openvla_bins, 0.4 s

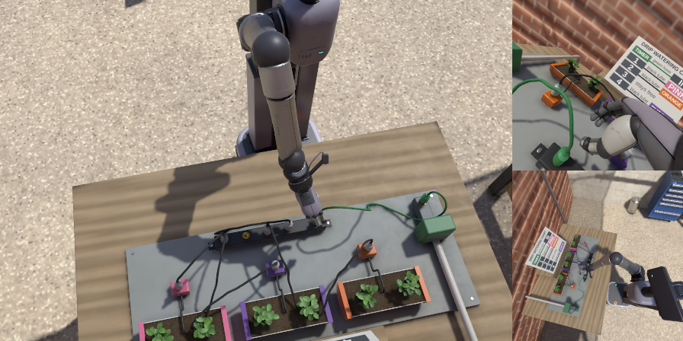R 176 125 1371, 28 46 84, 23 82 -52, 28, tips 13 19 104, 20 60 106, 5 60 105, -9 33 56. Base. Camera 2263, 0 -44 -90

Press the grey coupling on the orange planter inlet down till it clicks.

190 149 104 127 121 120 88 128 128 128 128 128 128 128 128 128 128 128 128 128 128 128
